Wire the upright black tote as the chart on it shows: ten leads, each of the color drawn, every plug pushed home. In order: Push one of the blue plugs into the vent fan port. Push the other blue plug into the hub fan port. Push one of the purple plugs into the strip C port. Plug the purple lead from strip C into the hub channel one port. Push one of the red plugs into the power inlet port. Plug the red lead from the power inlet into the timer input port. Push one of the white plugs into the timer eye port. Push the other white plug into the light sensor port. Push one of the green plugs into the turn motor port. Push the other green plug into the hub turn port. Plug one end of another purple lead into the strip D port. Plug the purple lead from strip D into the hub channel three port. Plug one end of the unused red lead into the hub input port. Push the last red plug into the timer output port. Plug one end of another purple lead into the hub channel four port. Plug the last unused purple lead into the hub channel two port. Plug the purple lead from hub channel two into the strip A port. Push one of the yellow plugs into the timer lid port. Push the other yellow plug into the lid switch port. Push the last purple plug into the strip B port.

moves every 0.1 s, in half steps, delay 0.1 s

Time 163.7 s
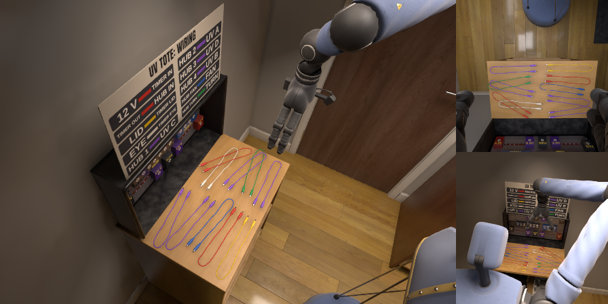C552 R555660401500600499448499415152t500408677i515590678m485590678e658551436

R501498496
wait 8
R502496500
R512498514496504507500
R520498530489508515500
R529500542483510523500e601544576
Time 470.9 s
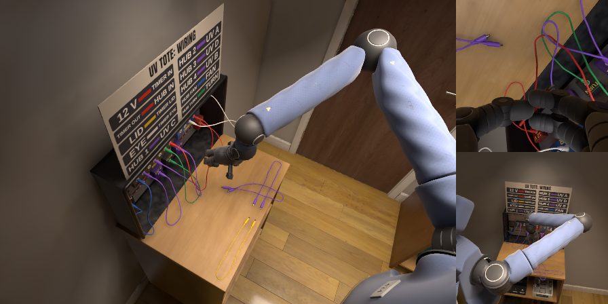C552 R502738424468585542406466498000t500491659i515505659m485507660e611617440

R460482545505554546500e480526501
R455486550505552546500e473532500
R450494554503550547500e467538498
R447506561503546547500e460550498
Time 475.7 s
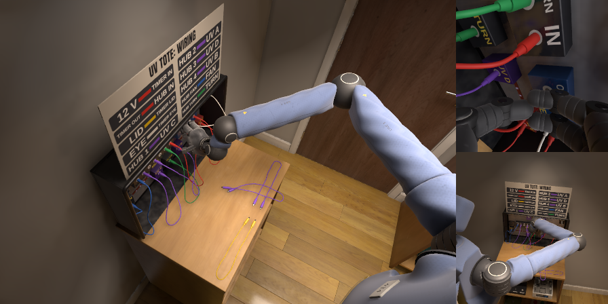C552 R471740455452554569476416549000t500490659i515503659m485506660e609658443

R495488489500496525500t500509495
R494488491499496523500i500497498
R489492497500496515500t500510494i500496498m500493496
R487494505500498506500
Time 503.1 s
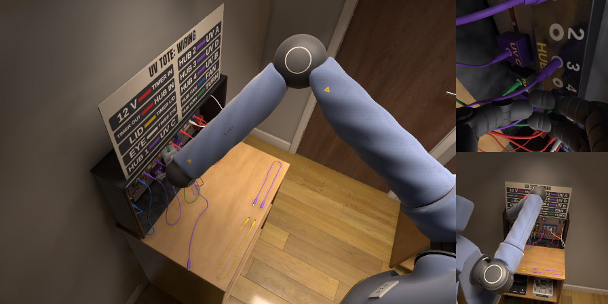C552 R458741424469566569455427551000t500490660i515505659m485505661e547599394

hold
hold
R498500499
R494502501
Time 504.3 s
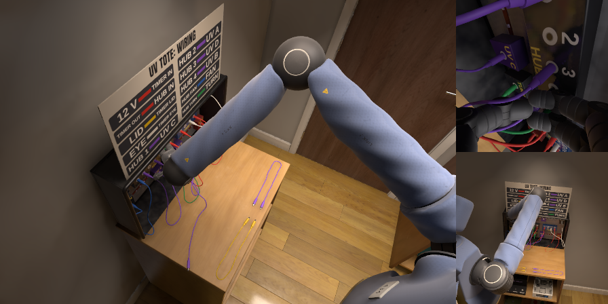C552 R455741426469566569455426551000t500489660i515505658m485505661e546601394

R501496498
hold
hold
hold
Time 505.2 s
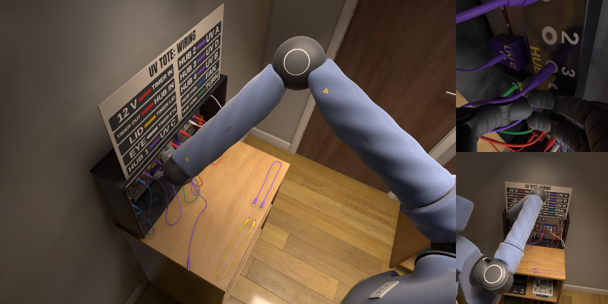C552 R455741426469566569455426551000t500489660i515504658m485505661e546601394

R491496498
R493494496
R494492491500500502500
R495490489501500512500
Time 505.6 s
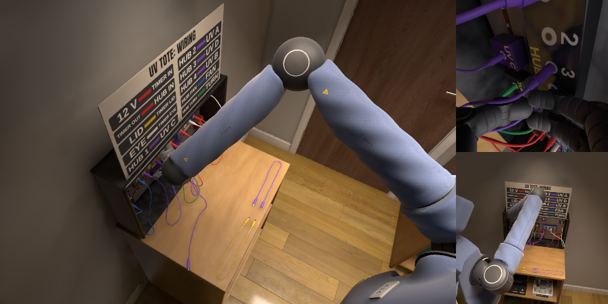C552 R455741426470566569455427551000t500489660i515504658m485504661e546601394

R495488487501498522500
R495486487503498528500
R495488487501498531500
R495490487501496531500e527526541
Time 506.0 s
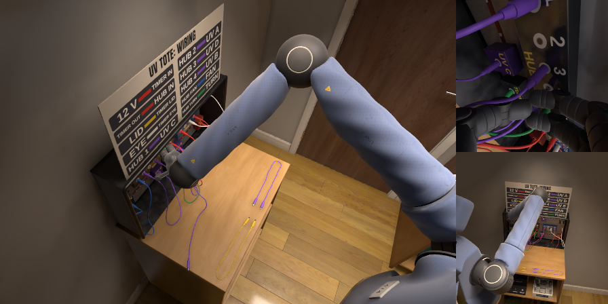C552 R454740423460560569467420550000t500488660i515505659m485504661e548600396

R493490489500496533500t500507496i500499500m500495497e537542559
R494492491500496533500e536540553
R492490494499496531500
R487492499501496520500t500509495i500499499m500493497
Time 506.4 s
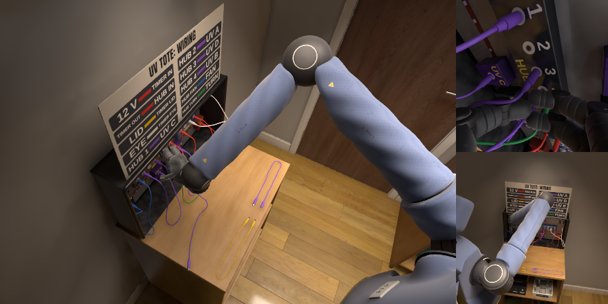C552 R454739422446550568484415550000t500488660i515505659m485504661e554606405

R482492502
R481492505
R481494507500500502500t500511494i500498499m500493496
R484494508
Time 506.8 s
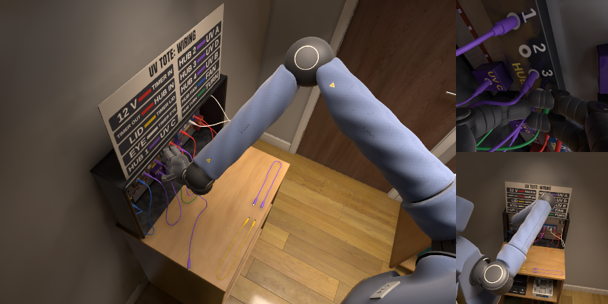C552 R453738422443547567489414550000t500487660i515504658m485504660e556608407

hold
Rt500512494i500498499m500491496
hold
Rt500512493i500498499
R492494502t500507495i500503500m500497497
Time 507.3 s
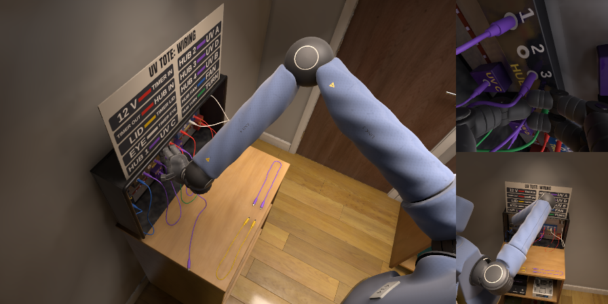C552 R452738422443547567488414550000t500488659i515502657m485504660e556608407

R494494500t500498498i500511502m500508500
R498494499t500491500i500515502m500514500
R501494496t500489502i500515503m500516502
R508496492t500490501m500513501
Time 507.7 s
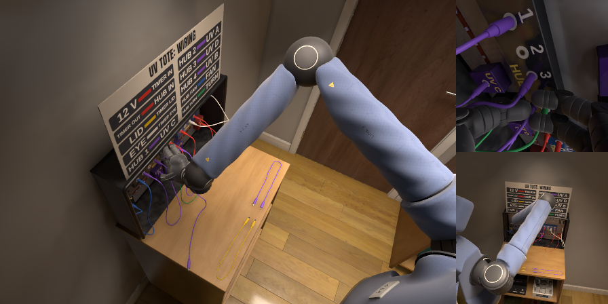C552 R452738423442547567489414550002t500486658i515511659m485510659e556608407

R517494485t500494500m500505501
R529486476m500501500
R536478464499502502500
R546472453489510507500t500500499e529518532
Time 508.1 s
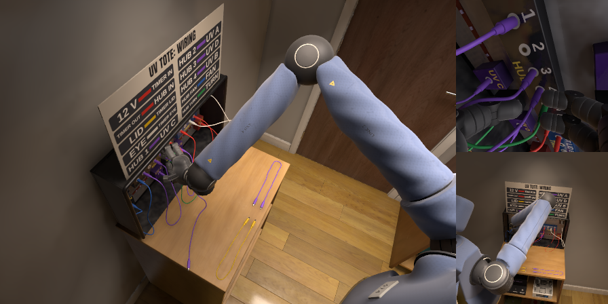C552 R455737420442546567489414550022t500476659i515520660m485521660e557606407

R553470448479520514500t500502500e536534545
R554472453465532523500t500503500e529524532
R547476457456542530500e515496511
R543480467452548532500e514490507
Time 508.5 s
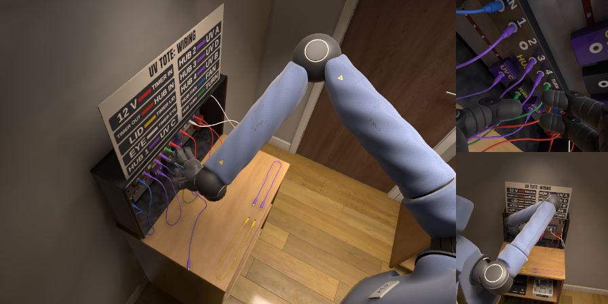C552 R466731411446552566505423564021t500477658i515520660m485521660e563609414

R543484475451552535500e515474500
R546492485451554535500e516454492
R548494492452556532500e526468504
R544500495454558532500e540500529
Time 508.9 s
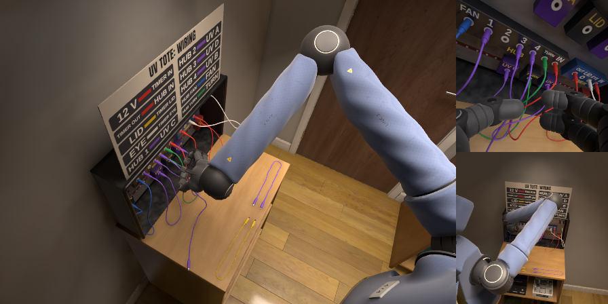C552 R476729406455563564547456577019t500478658i515520660m485521660e566602413

R542502502454558532500e552518543
R541506506456560530500e546492526
R539504507458560529500e542482518
R536502503460562529500e548500529
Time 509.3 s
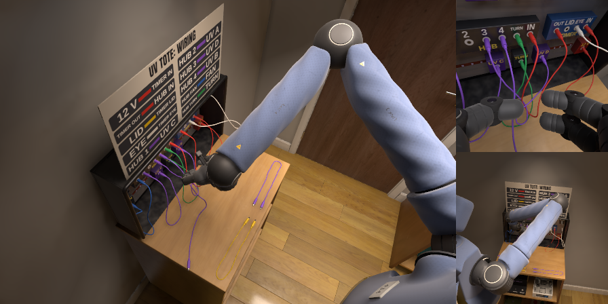C552 R486730407465574557582495556019t500478658i515520660m485521660e575601418

R536504503460562529500e555518538
R537506507461564526500e558528541
R537506509463566524500
R535504508465566523500
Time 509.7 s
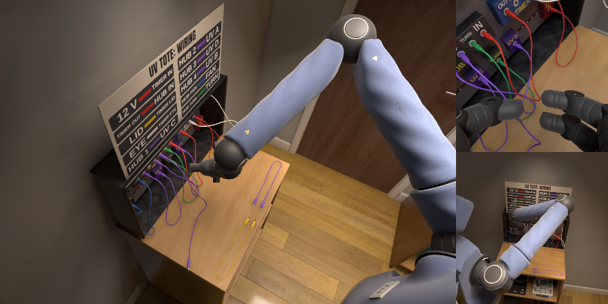C552 R494732408473583549596525510019t500478658i515520660m485521660e586602425

R534502506467566523500
R534504506466568521500e558530533
R535506508466570519500e557530531
R535504508467570516500
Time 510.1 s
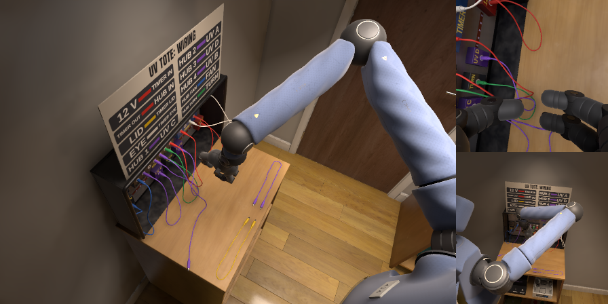C552 R502733410480591537582536456019t500478658i515520660m485521660e598608432

R535504508468570514500
R537506507470572514500
R534506506470572512500e560534524
R537506507471572509500e557534521
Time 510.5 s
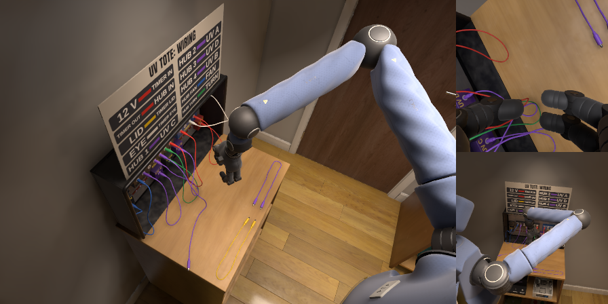C552 R510735412486596524542527414019t500478658i515520660m485521660e610614438

R537504507471572507500e561534520
R537506507470572505500e559506512
R537506509472574503500e551500508
R537504507471574499500e557518513
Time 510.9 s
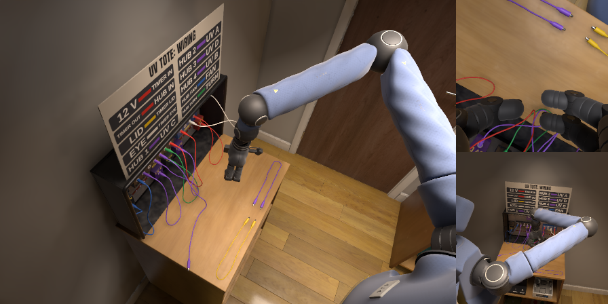C552 R517737413489599511496510401019t500479658i515520660m485521660e622618442

R539506507473570499500e562536516
R532506506479558497500e550534512
R526504506483544496500e539528509
R521502503484538496500e532522506
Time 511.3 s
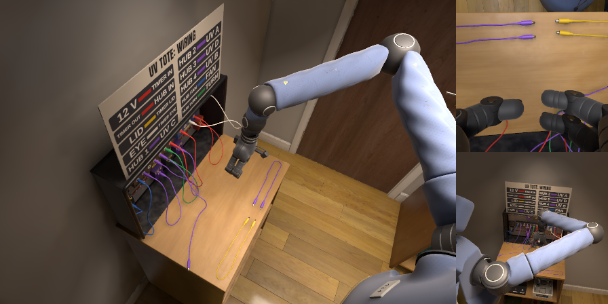C552 R526739416491599495442490419019t500479658i515520660m485521660e634622444

R519500503487536497500e534522506
R521502501487534497500e536522505
R523504502486536495500
R526504504486536493500
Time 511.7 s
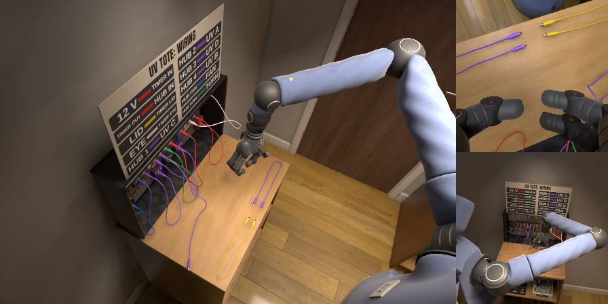C552 R530740417491599487422484439019t500479658i515520660m485521660e641627446

R524504504486536493500
R524502504486536493500
R526502504486534493500
R528504503486534493500e537520501
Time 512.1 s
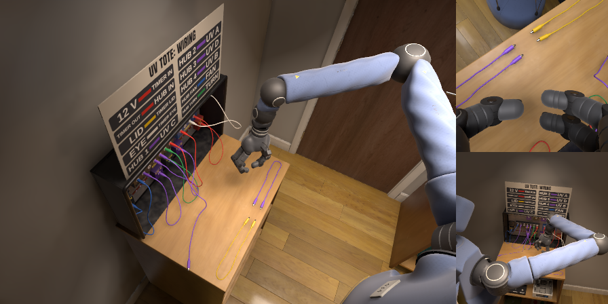C552 R536741418491597479408484465019t500479658i515520660m485521660e648631446

R528504503485534491500e533514500
R525504502487532491500
R523504502488528493500
R523502502488526493500
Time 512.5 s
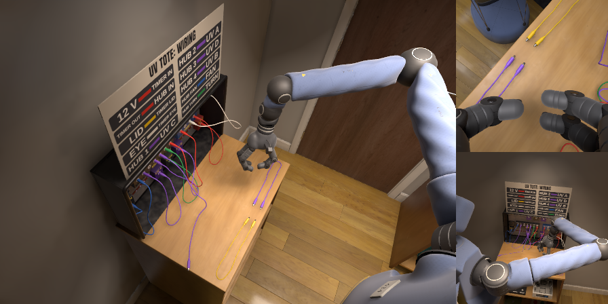C552 R541742419490595471401487491019t500479658i515520660m485521660e655634446

R526502504490526492500
R526504504490524492500
R525504502490520494500
R515500500495512497500
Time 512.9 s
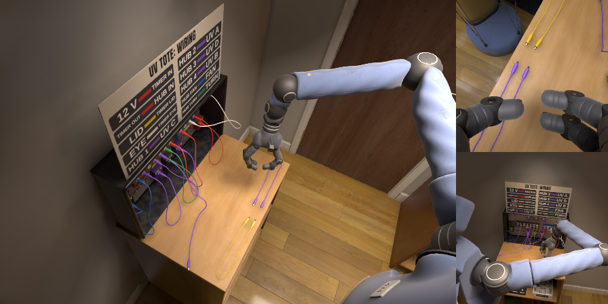C552 R547743420490593465401493510019t500479658i515520660m485521660e661638446

R504498499
hold
hold
R500518485
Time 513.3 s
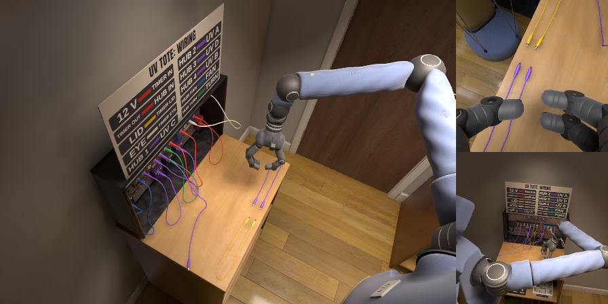C552 R549744421489593464401494516019t500479658i515520660m485521660e664639446

R500544475e492520502
R499576461e489536505
R496596451e485550506
R498610443e481562507
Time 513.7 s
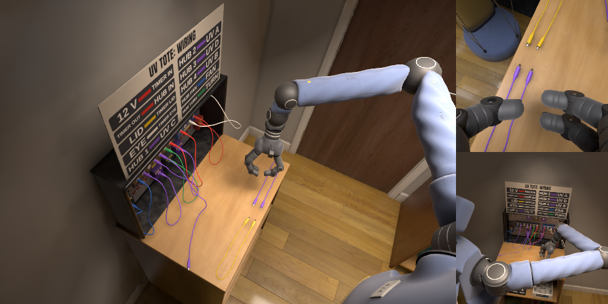C552 R549750418489593464401494516019t500479658i515520660m485521660e662643446

R497606447e478556503
R498580459
R501550471
R500520485500502502500
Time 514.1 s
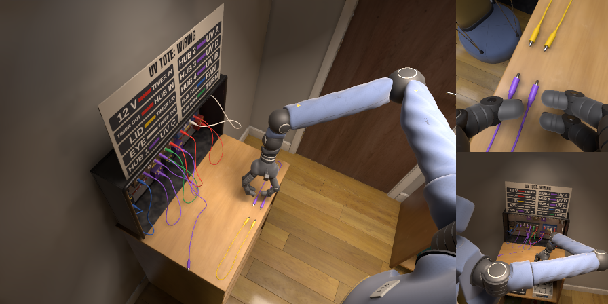C552 R548775406490593464401495516019t500479658i515520660m485521660e657654447

hold
hold
hold
R500498498t500502500i500498500m500497500
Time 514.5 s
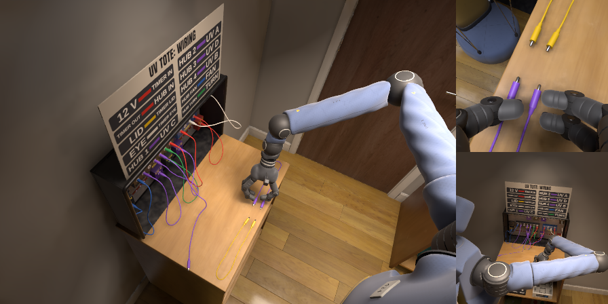C552 R548778405489592464402494516019t500479658i515520660m485521660e657656447

R498502499t500502499i500498499m500498499
R498506500500498500500t500502500i500498500m500498500
R498508500t500502499i500497499m500498499
R500508498t500500501i500499500m500499500
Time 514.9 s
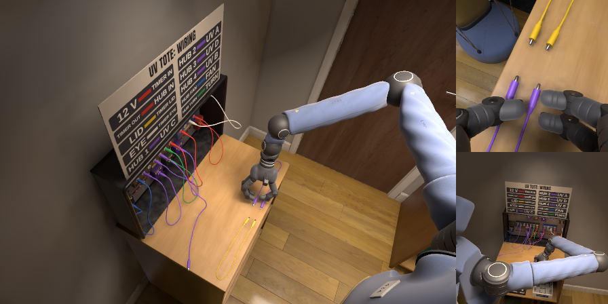C552 R548779405489592463401494515016t500480658i515518660m485519660e656656447

R501508498t500502499i500497499m500498499
R501508498t500500501i500501501m500500501
R499508496i500501500
R499508496
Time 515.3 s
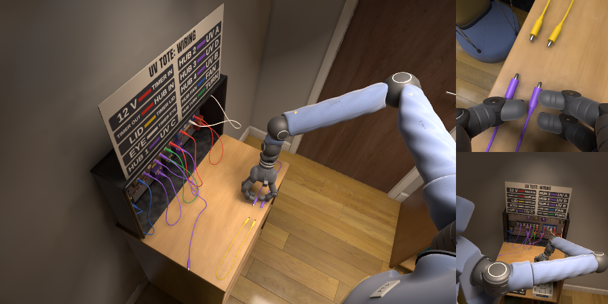C552 R548782405489592463401494515013t500481658i515517660m485517660e656657447

R500508498
R501496498
Rt500499500m500502502
hold
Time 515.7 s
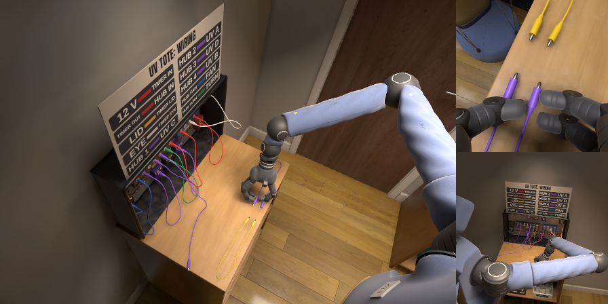C552 R548782405489593464401494515014t500481659i515518660m485517660e655658447

hold
Rm500501501
hold
Rt500505500i500495500m500496501
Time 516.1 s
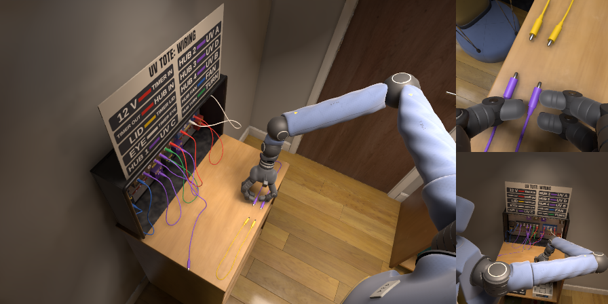C552 R548782405489593464401494515015t500480659i515518660m485517660e656658447

hold
Rt500505500m500495500
Rt500504500i500495500m500495500
Rt500503500i500495500m500495500
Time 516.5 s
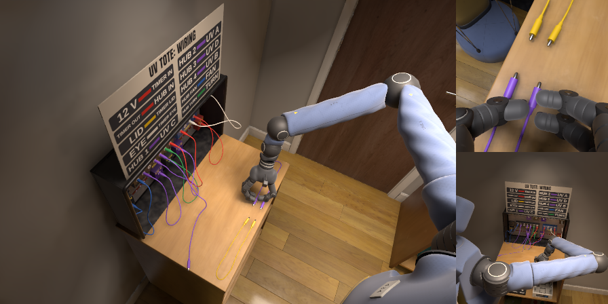C552 R548782405489593464401494515005t500485659i515513660m485513660e656658447

Rt500504500i500495500m500495500
Rt500499499i500496500m500496500
Rt500502498i500499499m500499499
Rt500507496i500496498m500495498
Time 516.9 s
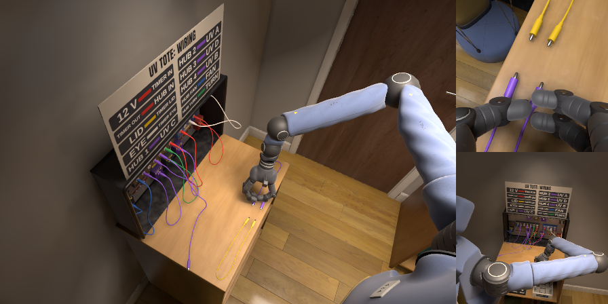C552 R548782405489593464401494515000t500487659i515508660m485509660e656658447

Rt500511494i500494496m500493496
Rt500508495
R499498496t500504498i500498500m500496499
R499500496t500501499i500501501m500498500
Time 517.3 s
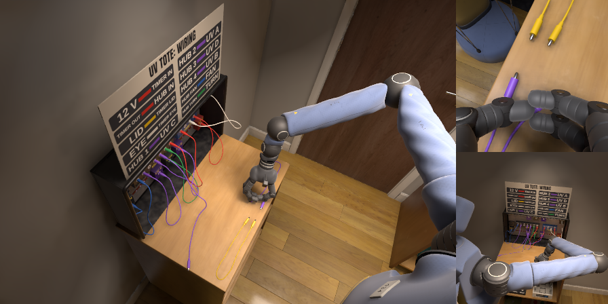C552 R548782405489592464401494516000t500491657i515504657m485508659e656658447

Rt500501500
hold
hold
hold
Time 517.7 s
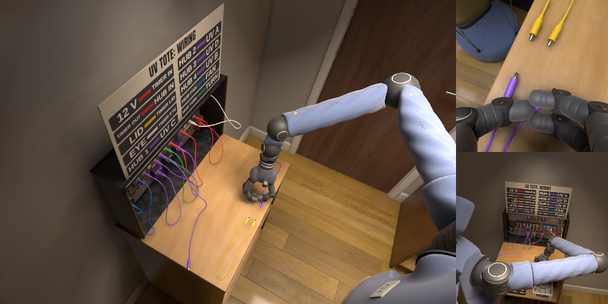C552 R548782405489593464401494516000t500491658i515505658m485507659e656658447

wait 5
R500492498
R501482498
R501470496
R499462496t500502498i500499500
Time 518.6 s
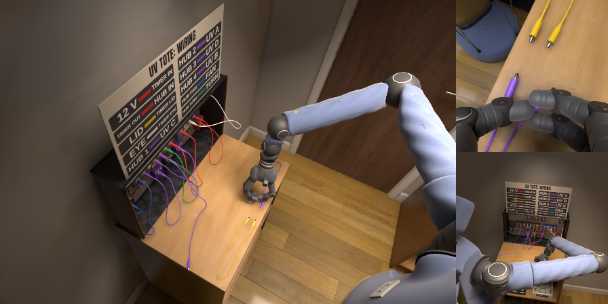C552 R548780405489592464401494516000t500491658i515505658m485508659e656657447

R500456498t500503498m500497499
R501456498
R500468498
Rt500503499
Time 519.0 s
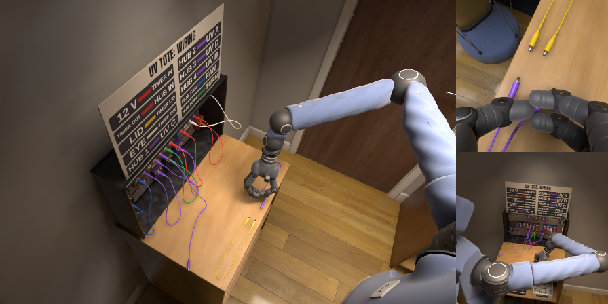C552 R548771405489593464401494516000t500491658i515505659m485507659e658654447

Rt500502499m500498499
hold
R501494496
R501476496502496501500e502484501
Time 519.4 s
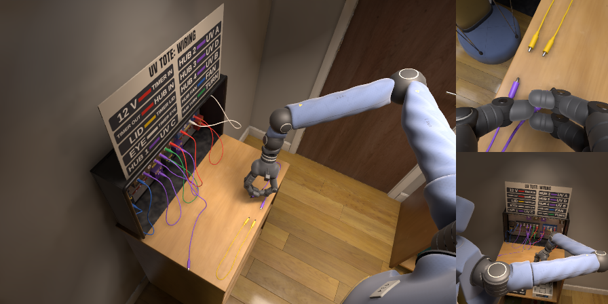C552 R548771405489592464401494516000t500491658i515505659m485507660e658653447

R499456496505488503500
R495442497508468508500
R493438496514448515500
R482440494518436516500e474452502
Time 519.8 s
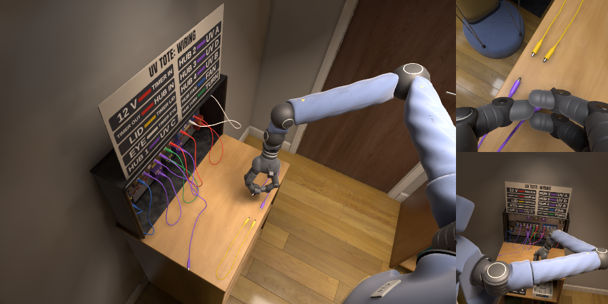C552 R547762405490594466401489499000t500491658i515505659m485507660e658648447

R469448493518430516500e453450501
R459458492518428514500e440456500
R454468491520426514500e432460498
R454478489520424514500e431466497
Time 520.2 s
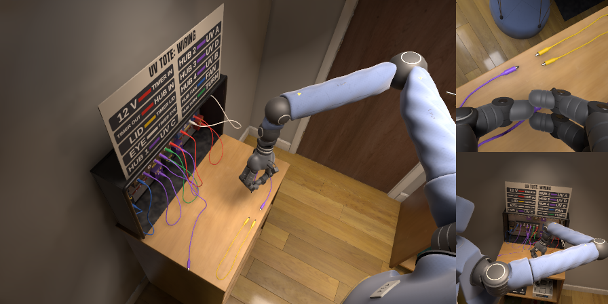C552 R541752405493597475417481448000t500491658i515505659m485507660e649638447

R454480491519424512500e431466495
R456484490519426510500e432470492
R456484490519426510500e435466489
R456486490520424507500
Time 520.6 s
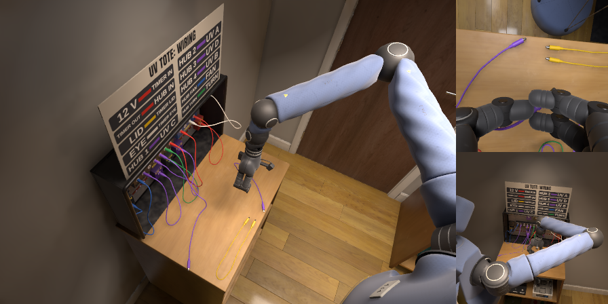C552 R531749403496599486460485409000t500491658i515505659m485507660e634630446

R458486490520424505500
R458486490519424503500
R461486491519424501500e437464481
R461486491520424499500
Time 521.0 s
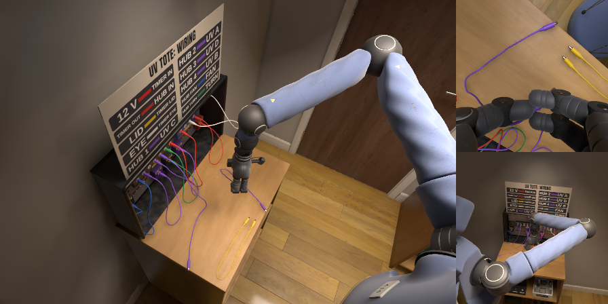C552 R522747402497600498517498401000t500491658i515505659m485507660e620623442

R461486491520424499500
R461486491520424497500
R463486491521424495500e437468472
R463486491523424492500e434462467
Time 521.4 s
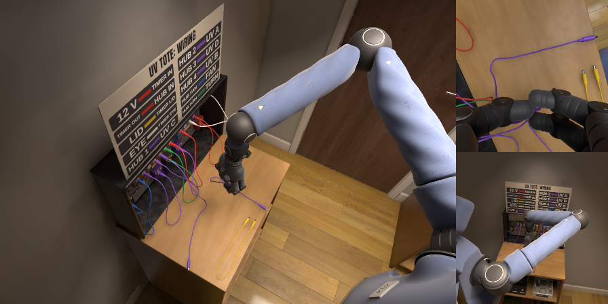C552 R513744401496599510568510427000t500491658i515505659m485507660e606615437

R463486491522424490500e438466466
R460486489522424488500e440470466
R463488491523426486500e442474467
R463486491523426484500e441470461
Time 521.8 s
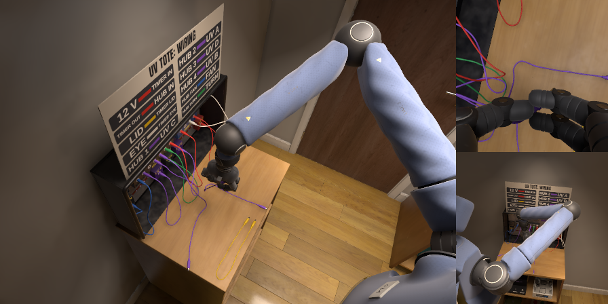C552 R505742400494597523597512477000t500491658i515505659m485507660e592607430

R463488491524426482500e440470459
R461486491524428482500e442472457
R460486489524430480500e443474454
R462488489525430477500
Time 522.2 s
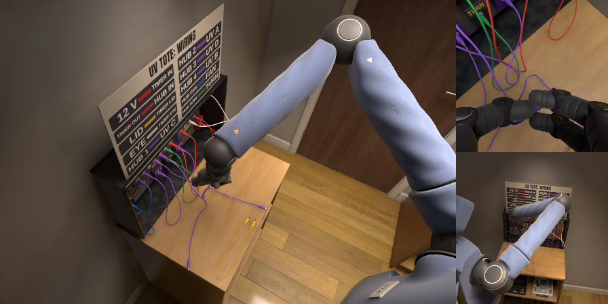C552 R497740399490593536595498532000t500491658i515505659m485507660e579600421

R462486489527432477500
R468488494522446480500
R474492494517458484500
R480492495515466486500
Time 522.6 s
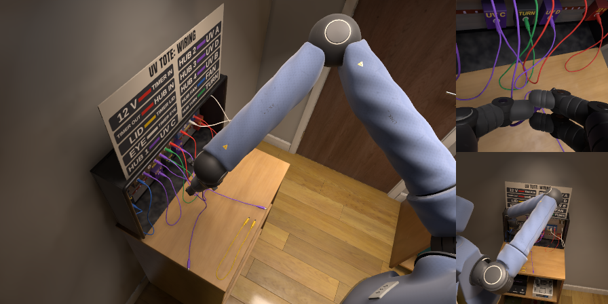C552 R489738398487588546569475568000t500491658i515505659m485507660e568595411

R482492492515466486500
R478492493515466486500e469488468
R478492493517468485500e467490467
R477492491517468485500e470494470
